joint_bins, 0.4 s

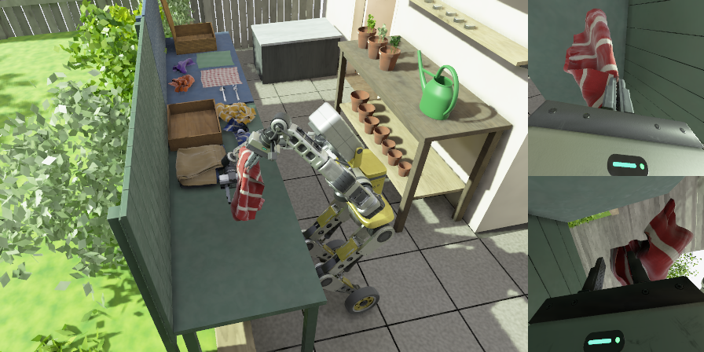R joints 87 34 -75 78 -40 46 -55, 557 4 987, 15 95 -26, -99 16 0, 40. L joints 143 12 -98 43 116 -97 105, 510 95 1239, 52 -17 -84, 78 -32 55, 3. Torso joints 235. Base. Camera 769 1112 2112, -22 -71 -66, -95 32 -3

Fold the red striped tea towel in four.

128 128 128 128 128 128 128 93 128 128 128 128 128 128 128 12 128 128 128 128
